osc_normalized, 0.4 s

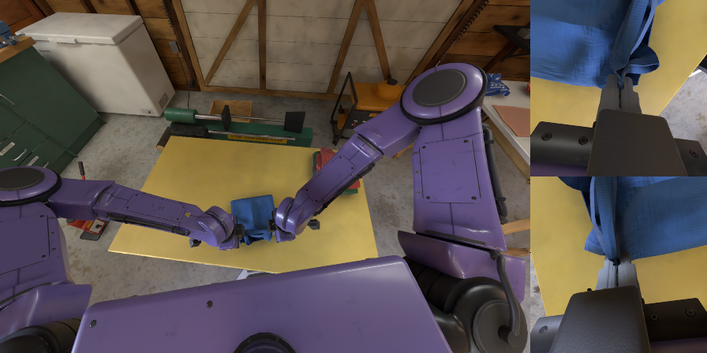R 280 -72 57, 11 13 -99, 99 0 11, 6. L 281 65 57, 11 -14 -98, -99 0 -11, 6. Base. Head -8 58. Camera 118 -10 682, 53 -7 -85, -14 -99 0

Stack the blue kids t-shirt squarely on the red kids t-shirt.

[0.113, 0.003, 0.212, 0.009, 0.041, 0.000, 0.86, 0.118, 0.004, 0.213, -0.009, 0.045, 0.000, 0.86, 0.000, 0.000, 0.000, 0.000, 0.000]
